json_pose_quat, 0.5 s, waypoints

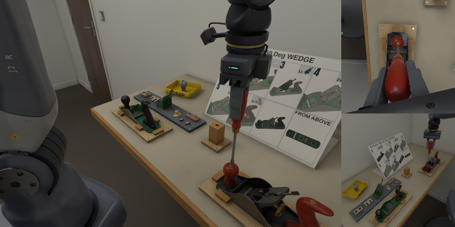R 305 -325 241, 1 0 -100, 99 -16 1, 28. Base. Camera -90 -360 464, 77 37 -51, 40 -92 -7
{"arm": {"position": [0.305, -0.325, 0.241], "rotation": [0.002, 0.763, 0.646, 0.003], "gripper": 0.028}, "base": [0.000, 0.000, 0.000]}

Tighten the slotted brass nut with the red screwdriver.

{"arm": {"position": [0.304, -0.325, 0.236], "rotation": [-0.004, 0.972, 0.237, 0.003], "gripper": 0.001}}
